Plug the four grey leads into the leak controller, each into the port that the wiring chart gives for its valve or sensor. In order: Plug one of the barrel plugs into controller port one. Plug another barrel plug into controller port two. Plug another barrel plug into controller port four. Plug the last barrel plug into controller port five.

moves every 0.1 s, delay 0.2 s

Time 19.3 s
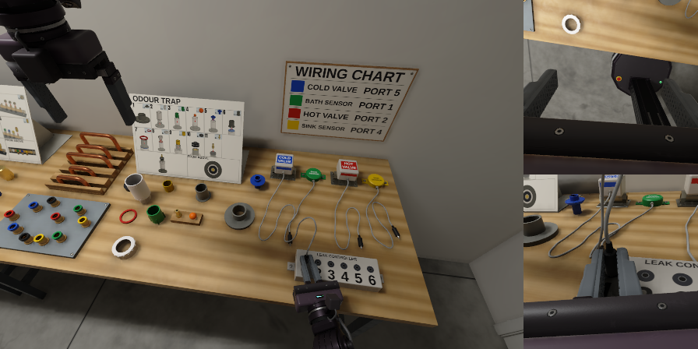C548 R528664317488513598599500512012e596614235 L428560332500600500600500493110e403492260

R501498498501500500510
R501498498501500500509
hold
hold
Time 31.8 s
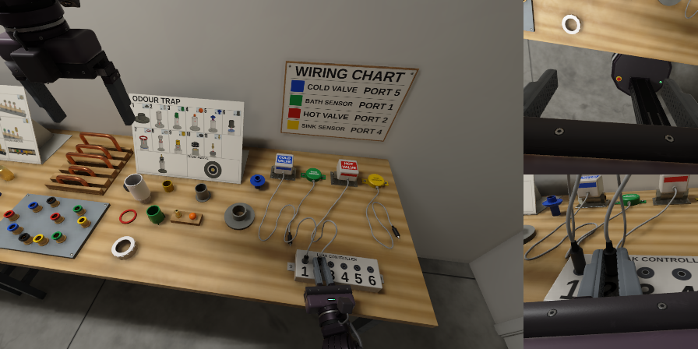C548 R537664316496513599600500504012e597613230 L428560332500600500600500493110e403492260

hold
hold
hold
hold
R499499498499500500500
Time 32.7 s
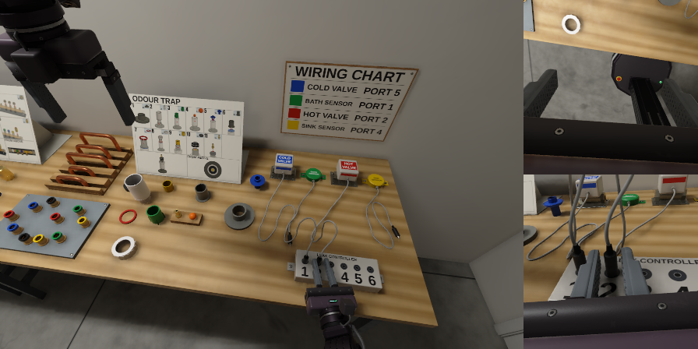C548 R538660312496517599600500504021e600611226 L428560332500600500600500493110e403492260

R501451497490500499500
R504451504490500499500
R513456511489499500500
R522464515487499500500
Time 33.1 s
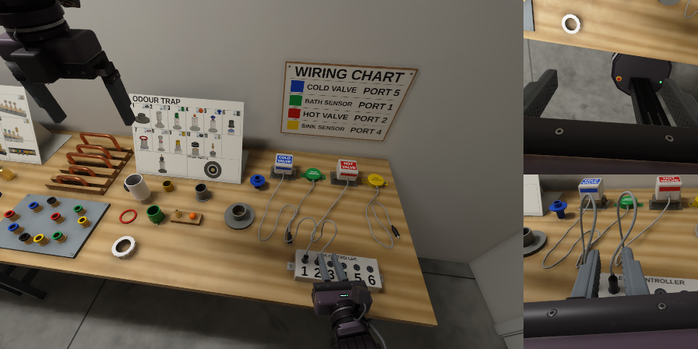C548 R539640311496532595600499504021e610602226 L428560332500600500600500493110e403492260

R528478516488499499500
R532490515490500499500
R533496514490500499500
R532498514490499499500
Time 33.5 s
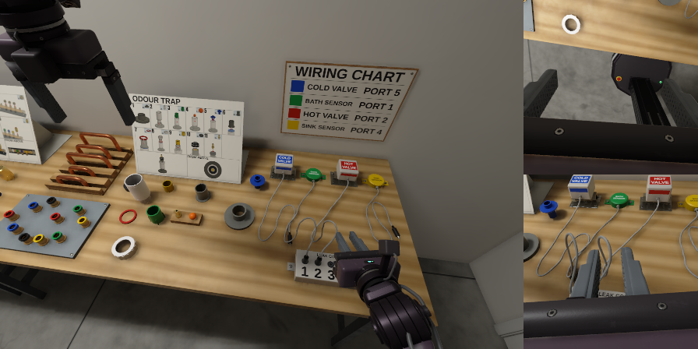C548 R550629318496548587600499506021e623580229 L428560332500600500600500493110e403492260

R531500513491500500500
R532501513490500500500
R537501515488499499500
R542502517487500499500
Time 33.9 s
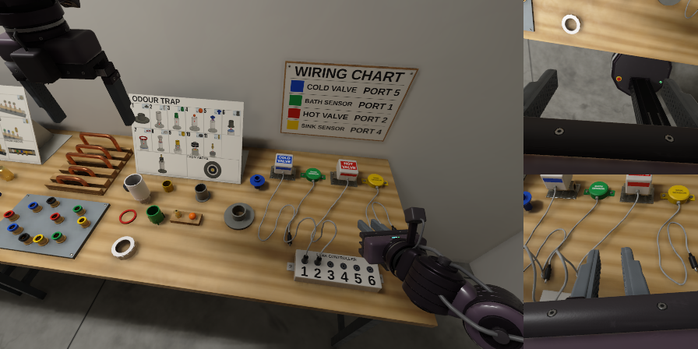C548 R564628325496560580600499506021e628557228 L428560332500600500600500493110e403492260

R545502518486500499500
R546501519486500499500
R546501520485500499500
R545503520485499499500
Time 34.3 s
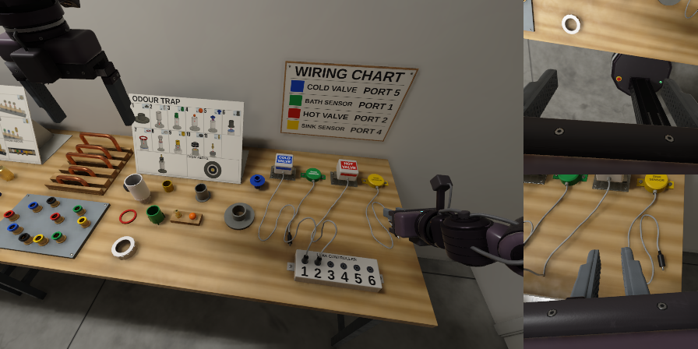C548 R584629334497575567600498507021e629554228 L428560332500600500600500493110e403492260

R542508518484499499500
R536514514482500498500e491531539
R523523509481500498500e487527545
R511530504482499498500
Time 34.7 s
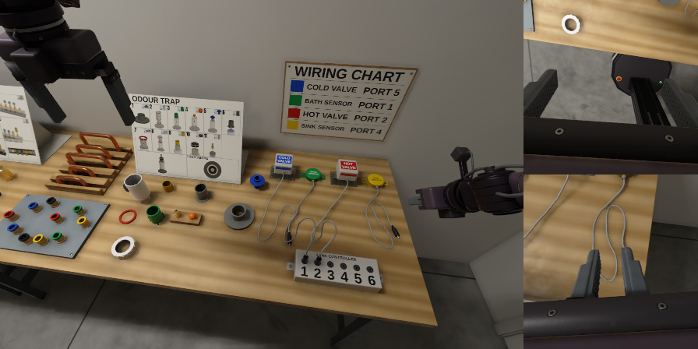C548 R603632343497589546600499507021e626565240 L428560332500600500600500493110e403492260

R503536500482499498500
R500538498481499498500
R499537498482499497500e475508547
R498537498482499497500e472500547
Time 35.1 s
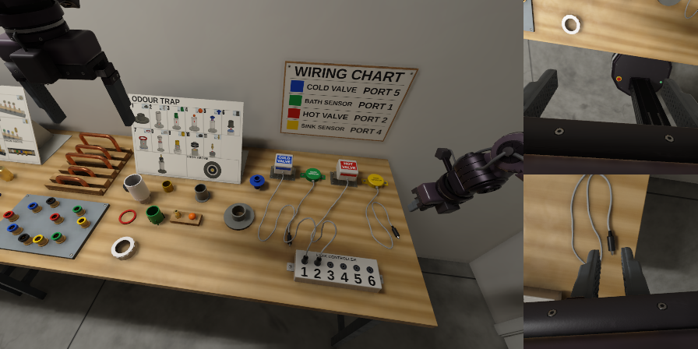C548 R607648344498598519600500509021e618575258 L428560331500600500600500493110e403492259

R500533498484500498500e468498547
R500529498486500499500e464498544
R501522498489500498500
R501515498492500498500
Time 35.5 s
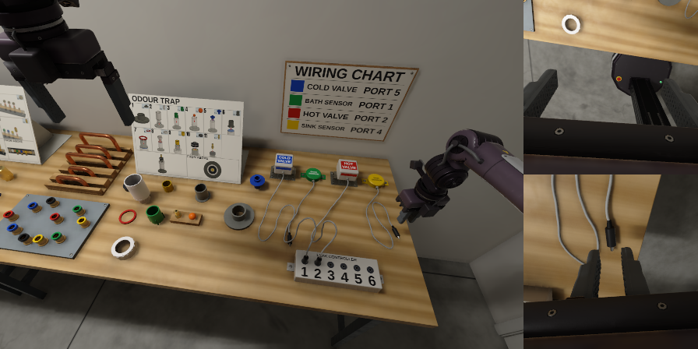C548 R606663343500600494599501510021e605574277 L428560331500600500600500493110e403492259

R500507497
hold
hold
hold
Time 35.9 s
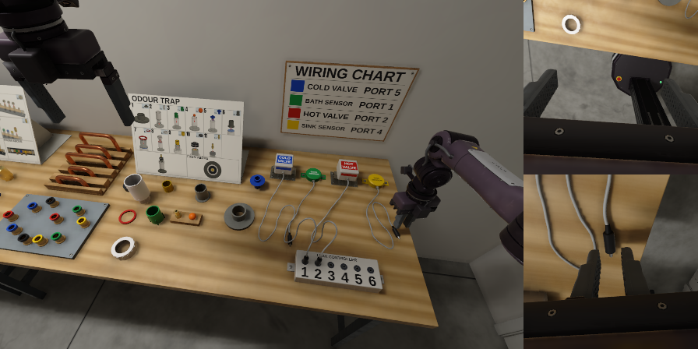C548 R607667343502599486599500510021e598575284 L428560331500600500600500493110e403492258

R499500498
hold
R498500498
hold
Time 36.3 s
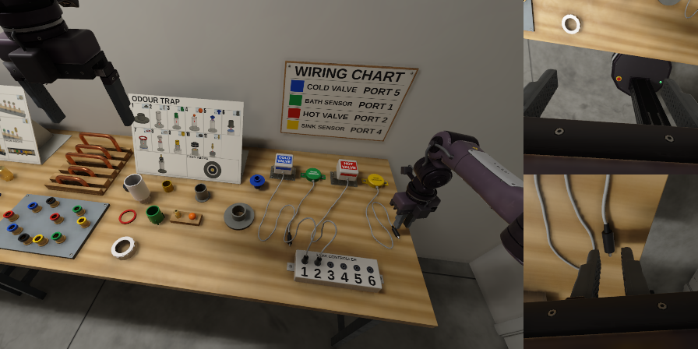C548 R607668344502599487599500510021e597575284 L428560331500600500600500493110e403492259

R498499498
hold
hold
hold
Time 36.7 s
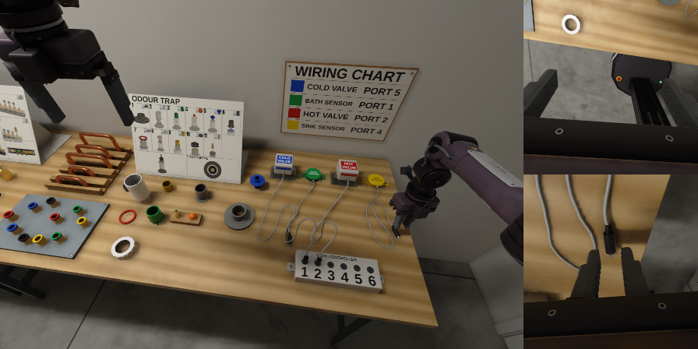C548 R606668344502599487599500510021e597575284 L428560331500600500600500493110e403492259

R499504498
R499511498
R499516498
R499517498500499500500
R499514497
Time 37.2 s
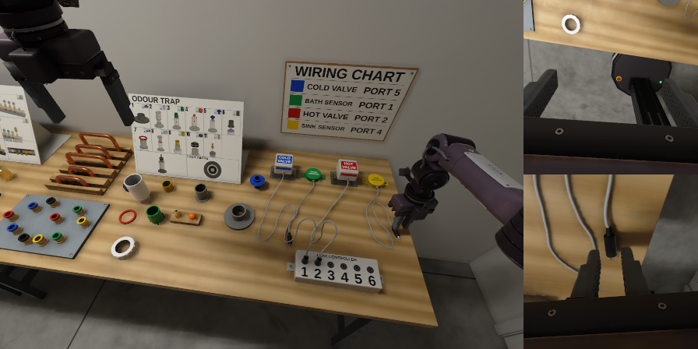C548 R606672344502599486599500510021e594577286 L428560331500600500600500493110e403492259

R499509498500500500500
hold
R499499498
hold
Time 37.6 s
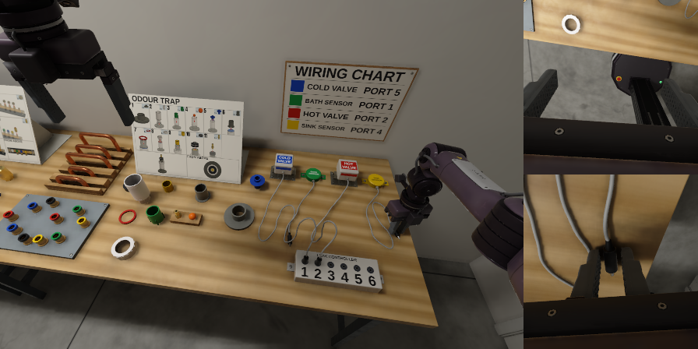C548 R606677344501599486599500511021e589579288 L428560331500600500600500493110e403492259

R499499497500500500478
hold
hold
hold
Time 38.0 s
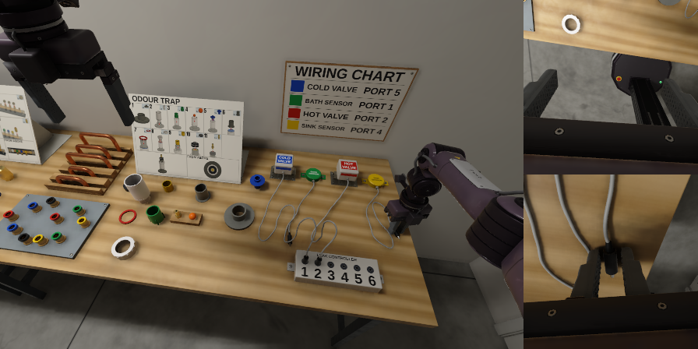C548 R606677344501599486599500511021e589579288 L428560331500600500600500493110e403492259

R499499497
hold
hold
R498492497503500500500
R499484497506500501500
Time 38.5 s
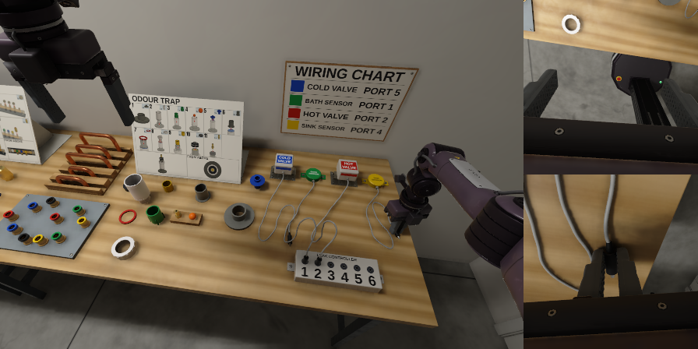C548 R606677344501599486599500511012e589579288 L428560331500600500600500493110e403492259

R501478497508501501500
R500471498510501501500
R499464499512500501500
R499459499514500502500
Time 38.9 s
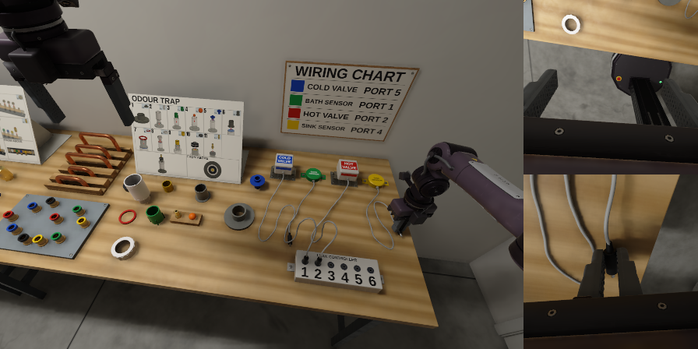C548 R606670343501600495599500510012e606576275 L428560331500600500600500493110e402492259

R498453499517500502500
R498449500518501502500
R497449499518501502500
R494453498519500501500
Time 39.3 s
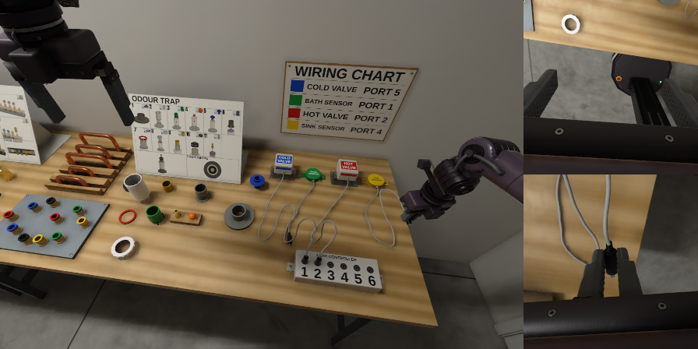C548 R606651344499598519600499509012e621569256 L428560331500600500600500493110e403492259

R488460494519500501500
R478468490519500502500
R466479485519500502500
R456489481519500501500
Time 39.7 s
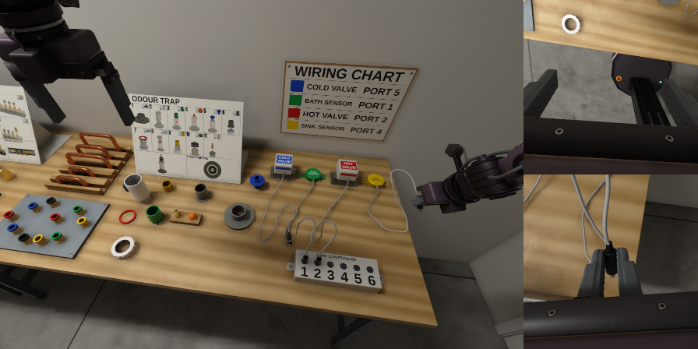C548 R603632343498589546600498508012e627560238 L428560331500600500600500493110e403492259

R451495479518500501500
R451498478517500502500
R454499479516500502500
R456498481516500502500
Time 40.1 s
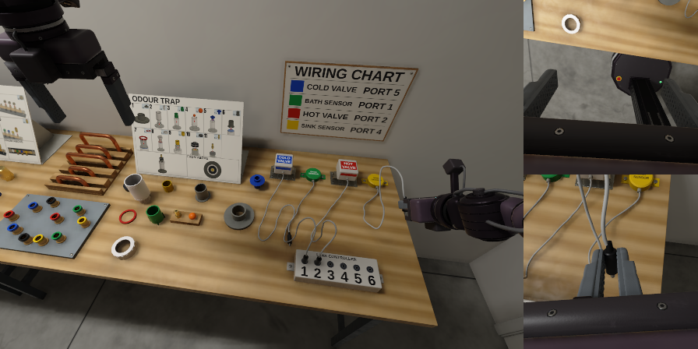C548 R584628334497573569600498507012e629553227 L428560331500600500600500493110e403492260

R462500483515500502500
R468501485513500502500
R471503486513501501500
R476510486515501501500
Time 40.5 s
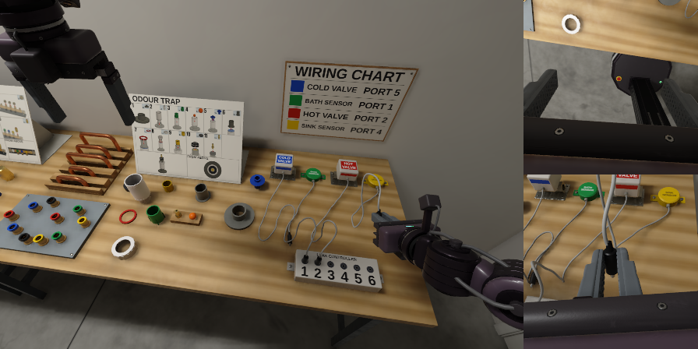C548 R566628326495556583600499506012e628558228 L428560332500600500600500493110e403492260

R482518485516501501500e484560506
R487527484517501501500
R493538484518502501500
R497542486516501501500
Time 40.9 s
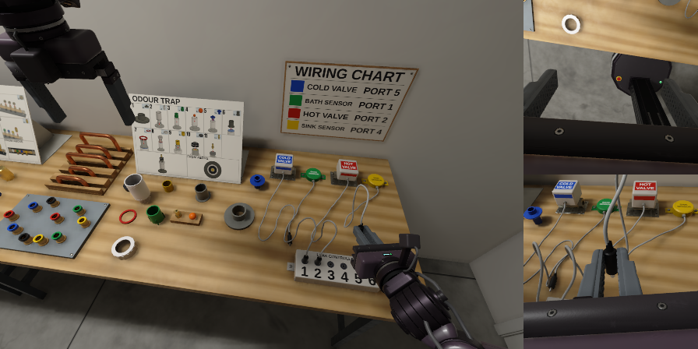C548 R556635319495537593600500505012e623582231 L428560332500600500600500493110e403492260

R499541490512501501500
R499536494508501500500
R499527496505500500500e484521494
R500516497e490511493
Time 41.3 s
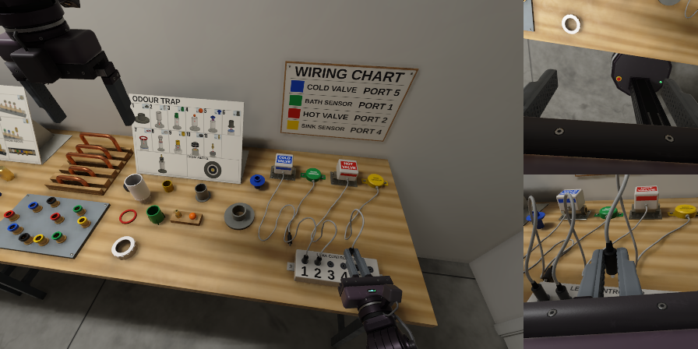C548 R555653315496516599600500504012e612599230 L428560332500600500600500493110e403492260

R501507498
hold
hold
hold
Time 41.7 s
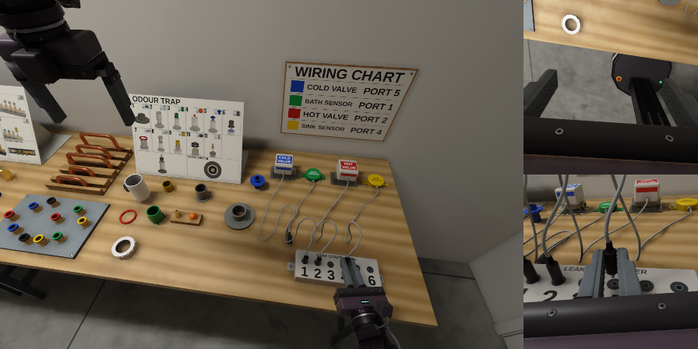C548 R555659314496513599600500504012e610602228 L428560332500600500600500493110e403492260

hold
hold
R501499499
hold
R500499500
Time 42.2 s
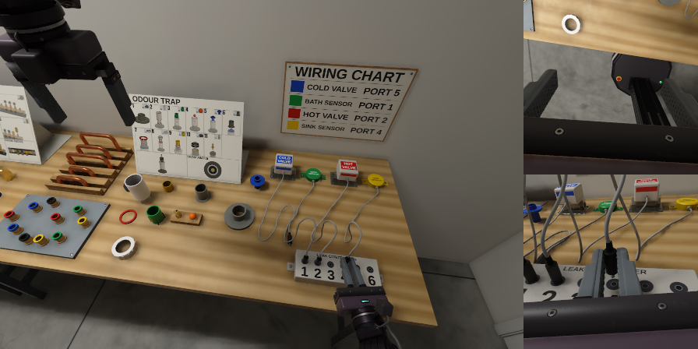C548 R555659314496514599600500504012e610602228 L428560332500600500600500493110e403492260

hold
hold
R499503498
R499506496
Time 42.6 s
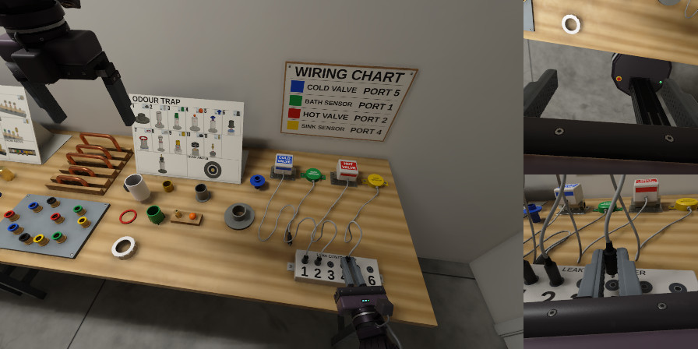C548 R555659314496514599600500504012e610602228 L428560332500600500600500493110e403492260

R500505497
R500504498
R500505499
R500505499
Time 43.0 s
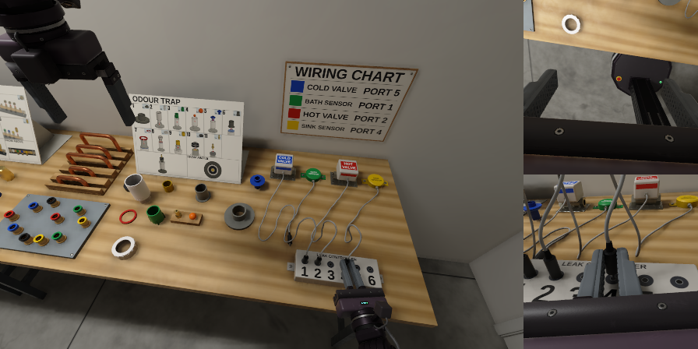C548 R555662313496513599600500504012e609603227 L428560332500600500600500493110e403492260

R500506499499500500500
R500509499498500500500
R500511499497500500500
R500512499
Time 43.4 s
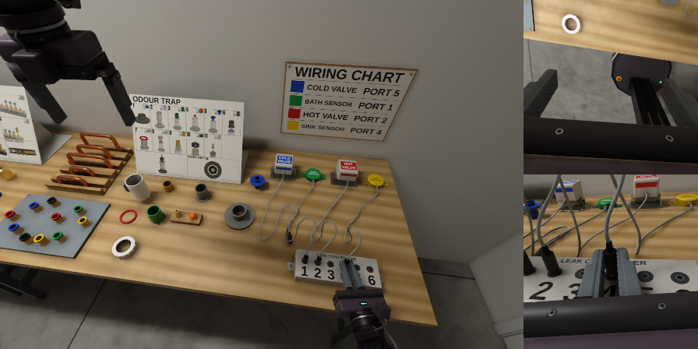C548 R555663314496512599600500504012e608604228 L428560332500600500600500493110e403492261

R500511499496500499500
hold
hold
R500504499498499500500
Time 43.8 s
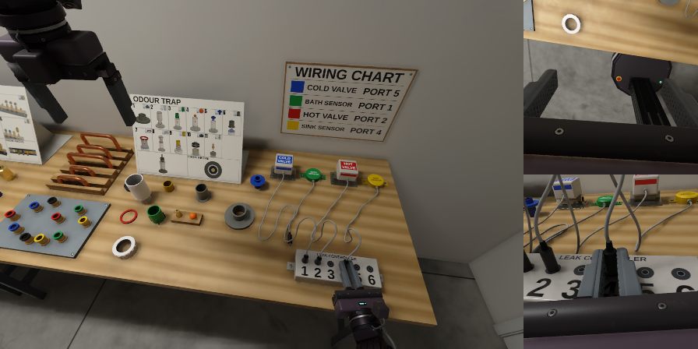C548 R555664314497513599600500503012e607605228 L428560332500600500600500493110e404492261

R500499499500499500500
R500498499
R500498499500500500500
hold
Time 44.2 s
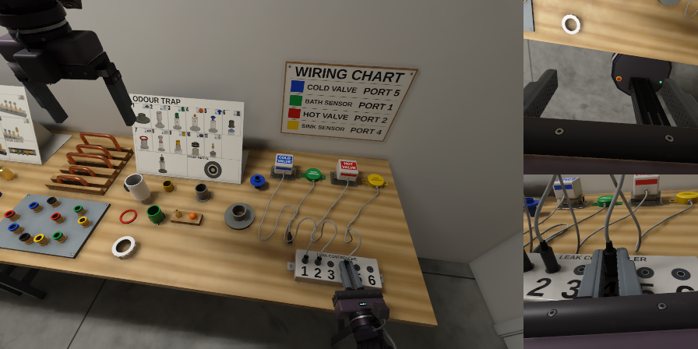C548 R555664313496513599600500504012e607604227 L428560332500600500600500493110e403492260

hold
R500498499500500500510
R500498499500500500509
hold
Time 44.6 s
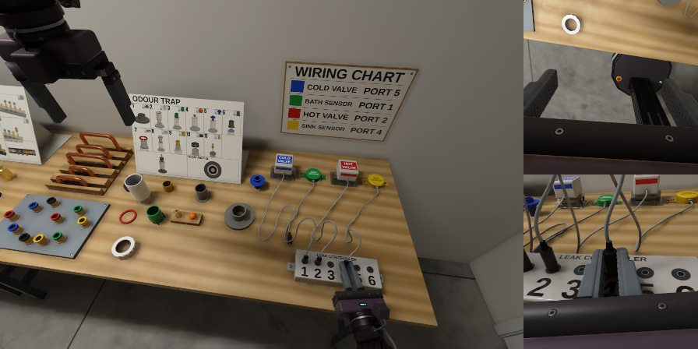C548 R555664313496514599600500504012e608604227 L428560332500600500600500493110e403492260

hold
hold
hold
R500499498
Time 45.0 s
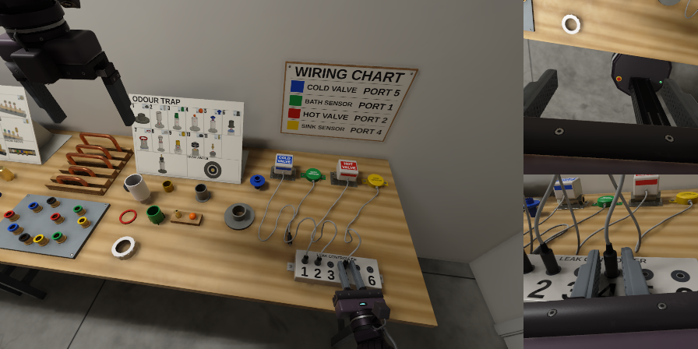C548 R555664313496513599600500504021e608604227 L428560332500600500600500493110e403492260

R500492490498500500500
R500482482496500500500
R500468483493500500500
R501456489490501500500
R500451497489501500500
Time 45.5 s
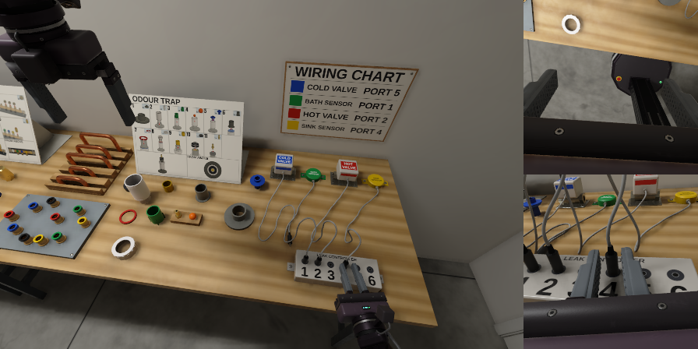C548 R555658308496518598600500504021e613597225 L428560332500600500600500493110e403492260

R499452506489500500500
R498457517487500501500
R496465523485500501500
R496478522487500500500
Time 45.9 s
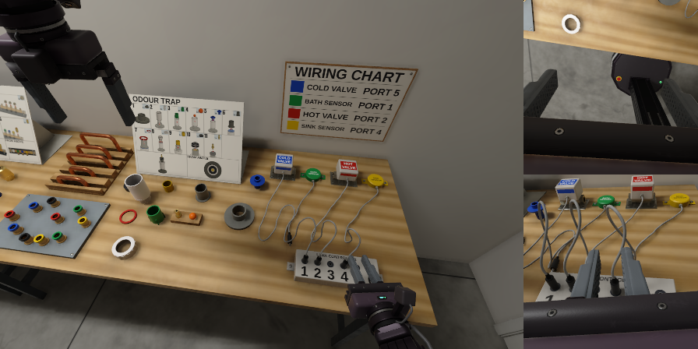C548 R555637310497536593600501503021e623581227 L428560332500600500600500493110e403492260

R497491518490500500500
R497497517491500500500
R497497517491500500500
R497498516492500500500
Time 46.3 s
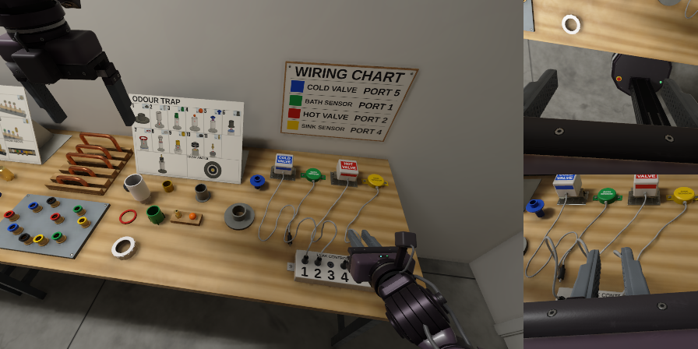C548 R554630319497553585600502502021e626573231 L428560332500600500600500493110e403492260

R496500514493500500500
R496501513492500500500
R497501513492500500500
R498502513492500500500e490519525
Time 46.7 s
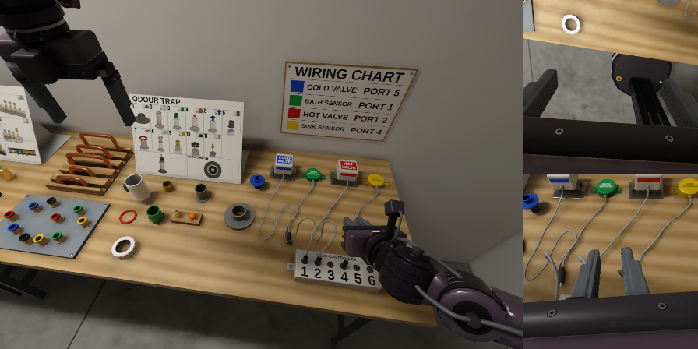C548 R552629327498562579600502501021e625573236 L428560332500600500600500493110e403492260

R494502514491500500500e484524534
R489501516489501500500e477526546
R487501517488501500500e471523551
R483501517487500499500e468515553
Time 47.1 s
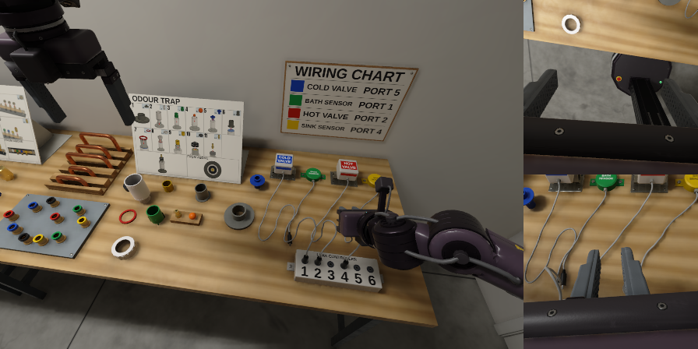C548 R550629335498571570600502501021e619582250 L428560332500600500600500493110e403492260

R477501514486500499500e467502556
R472500512486500500500e471477557
R469500511486501499500e472457557
R467500512485501499500e464452553
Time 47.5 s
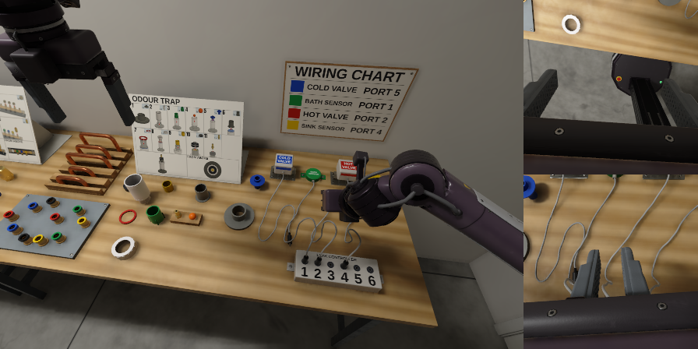C548 R541629342498583555600503500021e606581273 L428560331500600500600500493110e403492259

R466504512483501500500e458461544
R469513511482501500500e457472534
R475525507482500500500e457483526
R485537503483500500500e463491518
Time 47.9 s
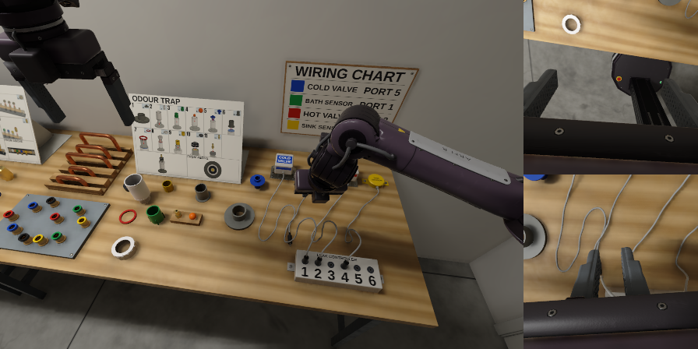C548 R526631348499594533600502498021e589564293 L428560331500600500600500493110e403492259

R494547499483501501500e465496514
R499550494484501501500e464501512
R500547487486501500500e467505508
R500539478488501500500e479511502
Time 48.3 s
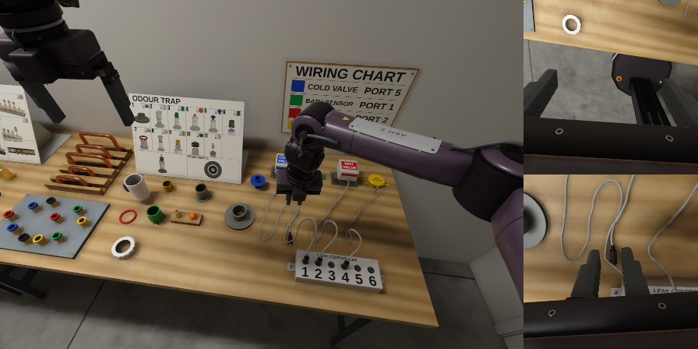C548 R521650349500600506600501496021e573561300 L428560331500600500600500493110e403492259

R500529474491500501500e489513501
R500519476494500501500e494507501
R500510483496500500500e495502500
R501504491e496501500
